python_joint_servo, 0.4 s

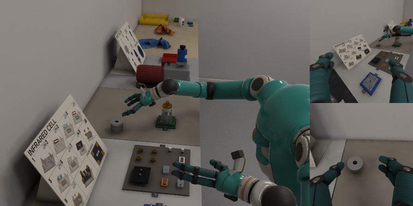R joints 62 61 -20 108 26 -75 136, 684 -331 118, 82 -15 -55, -12 -99 9, 82, tips 0 -50 146, 12 49 147, -12 50 147. L joints 33 57 53 113 -69 80 -131, 460 369 314, 65 -75 -16, -75 -59 -29, 126, tips 0 75 145, 12 -74 147, -12 -74 147. Torso joints 367. Base. Camera 604 1105 869, -3 -89 -45, -100 2 3
right.servo_j([1.088, 1.073, -0.342, 1.878, 0.462, -1.315, 2.371])
right.gripper.move(0.082)
right.move_thumb(0.000, -0.050, 0.146)
right.move_index(0.012, 0.049, 0.147)
right.move_middle(-0.012, 0.050, 0.147)
left.servo_j([0.577, 0.989, 0.926, 1.973, -1.202, 1.400, -2.288])
left.gripper.move(0.126)
left.move_thumb(0.000, 0.075, 0.145)
left.move_index(0.012, -0.074, 0.147)
left.move_middle(-0.012, -0.074, 0.147)
torso.move(0.367)
base.move(0.000, 0.000, 0.000)

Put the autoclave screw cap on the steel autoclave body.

right.servo_j([1.146, 0.944, -0.394, 1.685, 0.383, -1.230, 2.413])
right.gripper.move(0.083)
right.move_index(0.012, 0.050, 0.147)
right.move_middle(-0.012, 0.049, 0.146)
left.servo_j([0.578, 0.989, 0.927, 1.973, -1.201, 1.400, -2.287])
